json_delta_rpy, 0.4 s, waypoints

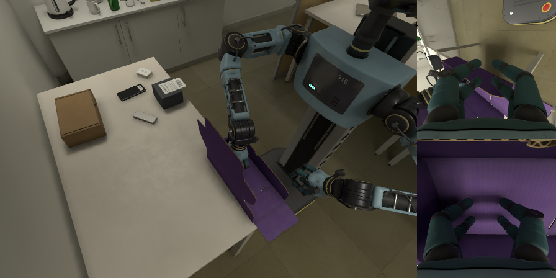R 467 -28 817, 0 0 -100, 1 100 0, 43, tips 19 -30 131, 19 29 131, -19 28 131, -19 -30 131. L 332 165 881, -2 -67 -74, 2 74 -67, 17, tips 18 17 131, 19 -17 131, -19 -16 131, -19 16 131. Base. Camera 826 298 1618, -34 -49 -80, -84 54 3

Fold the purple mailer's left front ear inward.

{"right": {"position": {"x": -0.9, "y": -1.7, "z": -15.1}, "rotation": {"roll": -0.4, "pitch": 0.3, "yaw": -0.3}, "grip": 0.42, "thumb": {"thumb_x": -0.8, "thumb_y": -0.2, "thumb_z": 0.7}, "index": {"index_x": 0.0, "index_y": 4.0, "index_z": 1.8}, "middle": {"middle_x": 0.0, "middle_y": 7.0, "middle_z": 2.1}, "ring": {"ring_x": 0.0, "ring_y": -1.2, "ring_z": 0.8}}, "left": {"position": {"x": 30.0, "y": 11.3, "z": -38.1}, "rotation": {"roll": -5.4, "pitch": 0.2, "yaw": 0.0}, "index": {"index_x": 0.0, "index_y": -0.1, "index_z": 0.0}, "middle": {"middle_x": 0.0, "middle_y": -0.5, "middle_z": -0.7}, "ring": {"ring_x": 0.0, "ring_y": 0.1, "ring_z": 0.0}}, "base": {"forward": 0.3, "left": 0.0, "turn_left": 0.0}}
